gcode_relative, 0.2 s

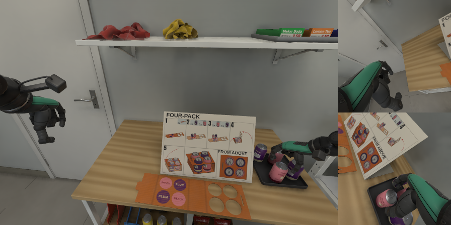R 473 -551 962, 0 0 -100, 93 36 0, 65, tips 15 7 125, 24 87 126, 6 87 125, -10 40 66, -21 39 59. L 471 260 1205, -1 0 -100, -100 -9 1, 37, tips 15 -11 112, 15 -82 113, 6 -43 74, -10 -41 66, -21 -39 59. Base. Camera 98 -11 1468, 86 -11 -50, -12 -99 0

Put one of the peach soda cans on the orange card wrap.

T1 G91 G1 X0.0 Y-0.1 Z-17.5 A0.0 B0.0 C0.0 S59.1
T1 M100 (thumb) 0.1 -3.3 0.0
T1 M100 (index) 0.0 -1.4 0.0
T1 M100 (middle) 0.0 -2.2 0.0
T1 M100 (ring) 0.0 0.0 2.7
T1 M100 (little) 0.0 -1.0 2.0
T2 G91 G1 X0.0 Y0.0 Z0.0 A0.0 B0.0 C0.0 S37.1
